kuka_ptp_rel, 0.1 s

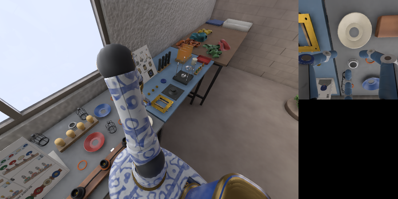R joints 18 26 -27 121 18 37 -115, 347 -255 940, 0 -1 -100, 54 84 -1, 61, tips 0 -39 140, 33 19 140, -33 19 140. Torso joints 580. Base. Camera -12 90 1601, 40 -51 -76, -78 -62 0

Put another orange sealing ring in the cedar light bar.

PTP_REL {A1 -1.38, A2 1.98, A3 0.21, A4 -4.43, A5 0.27, A6 2.20, A7 3.93}
GRIP(60.9)
